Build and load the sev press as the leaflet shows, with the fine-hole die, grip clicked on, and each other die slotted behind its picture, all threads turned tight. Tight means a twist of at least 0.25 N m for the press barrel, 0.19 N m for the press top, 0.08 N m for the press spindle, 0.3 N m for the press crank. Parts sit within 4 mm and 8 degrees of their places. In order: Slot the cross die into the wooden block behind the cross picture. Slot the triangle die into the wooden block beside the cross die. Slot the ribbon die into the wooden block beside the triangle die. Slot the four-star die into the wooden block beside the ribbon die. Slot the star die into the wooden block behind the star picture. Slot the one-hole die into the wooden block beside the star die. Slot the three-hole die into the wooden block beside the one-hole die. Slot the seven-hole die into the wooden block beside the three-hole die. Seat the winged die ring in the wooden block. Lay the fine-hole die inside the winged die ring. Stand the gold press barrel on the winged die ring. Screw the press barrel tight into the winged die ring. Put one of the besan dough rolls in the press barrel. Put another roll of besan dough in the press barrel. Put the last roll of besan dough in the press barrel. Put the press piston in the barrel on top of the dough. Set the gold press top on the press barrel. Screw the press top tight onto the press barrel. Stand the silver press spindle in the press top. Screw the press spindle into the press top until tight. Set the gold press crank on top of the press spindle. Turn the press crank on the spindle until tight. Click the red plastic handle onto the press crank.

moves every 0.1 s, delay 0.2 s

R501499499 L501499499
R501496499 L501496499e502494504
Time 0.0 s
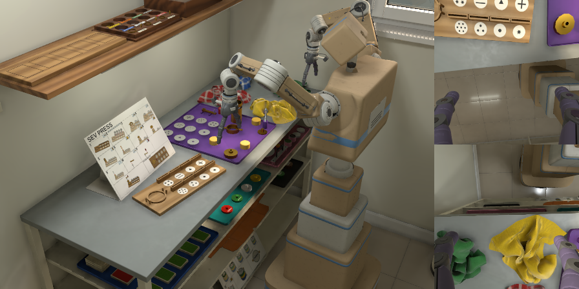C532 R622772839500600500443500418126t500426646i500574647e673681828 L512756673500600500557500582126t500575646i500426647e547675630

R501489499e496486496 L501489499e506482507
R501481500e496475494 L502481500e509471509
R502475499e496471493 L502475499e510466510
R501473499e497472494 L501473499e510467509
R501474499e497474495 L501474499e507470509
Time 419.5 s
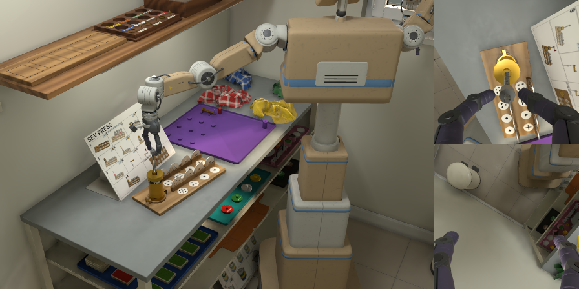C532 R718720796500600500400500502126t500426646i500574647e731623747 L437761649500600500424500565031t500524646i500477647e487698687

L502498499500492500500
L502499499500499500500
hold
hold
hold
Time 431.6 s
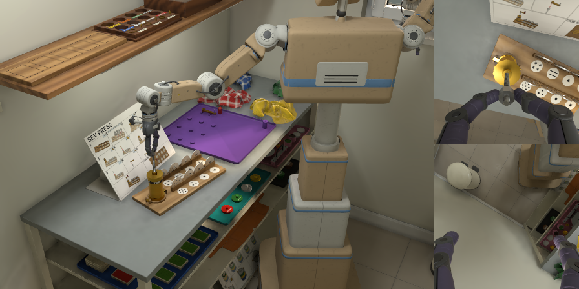C532 R718720796500600500400500502126t500426646i500574647e731623747 L437763650500600500554500584015t500516646i500485646e494709684

L501499500500555501500
L501499500500554500500
L501499499500555500500
L501499499501556500500
L501499500501555500500
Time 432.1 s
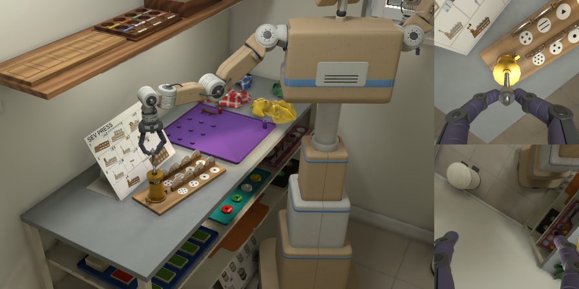C532 R718720796500600500400500502126t500426646i500574647e731623747 L437763649500600499600500507015t500516646i500485646e496710683

L501499500500556500500
L502499500500556500500
L502499500500555500500
L501499500500555500500e500495496
L501499499500556500500e500498499
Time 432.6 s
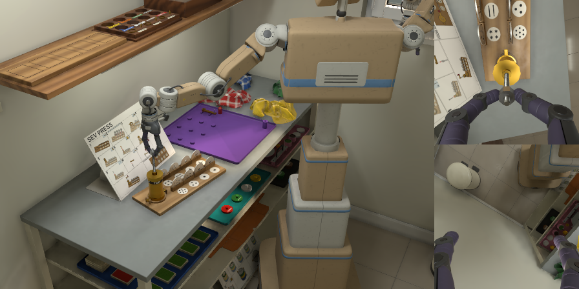C532 R718720796500600500400500502126t500426646i500574647e731623747 L437763650500600500558500419015t500516646i500485646e495707680

L501499499500555500500e500500500
L501499500500556500500e500501500
L501499500500555500500
L501499499500555500500
L501499499500554500500
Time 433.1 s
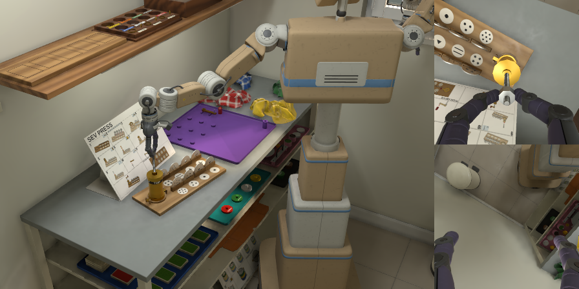C532 R718720796500600500400500502126t500426646i500574647e731623747 L437763649500600500451500413015t500516646i500485646e495705679

L501499500500547500500
L501499500500536501500
L501499499500521501500
hold
hold
